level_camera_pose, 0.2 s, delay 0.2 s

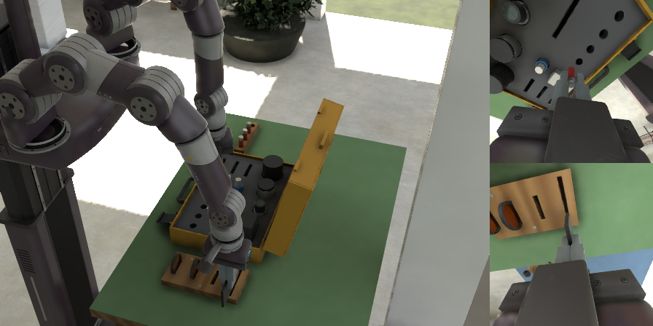R -39 1091 902, 0 100 -1, 95 0 -32, 5. L -81 1046 1225, 0 100 0, -99 0 -15, 14. Base. Camera 1177, 0 64 77, 100 0 0
R490773476500600499595500468005 L480761556500600500401500485014 B500500500

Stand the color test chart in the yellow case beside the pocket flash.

R490773475500600499595500468000 L470766533500600500402500482009
